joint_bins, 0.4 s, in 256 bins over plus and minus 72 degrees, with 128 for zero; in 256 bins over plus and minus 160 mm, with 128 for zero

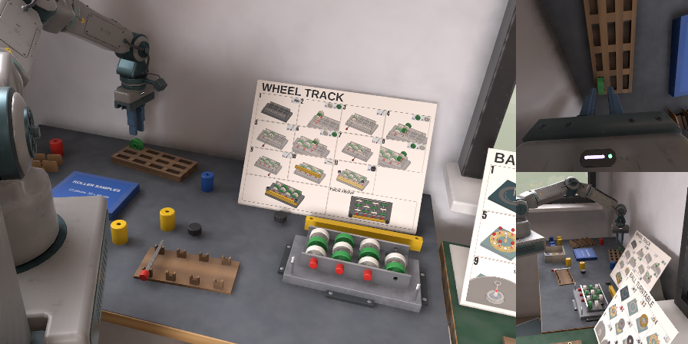R joints -7 74 -45 63 50 62 86, 699 -157 80, -1 0 -100, -82 57 1, 20. Torso joints 600. Base. Camera -526 -218 648, 85 -20 -50, -19 -98 7

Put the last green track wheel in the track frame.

128 128 128 127 128 128 129 47 128 128 128 128
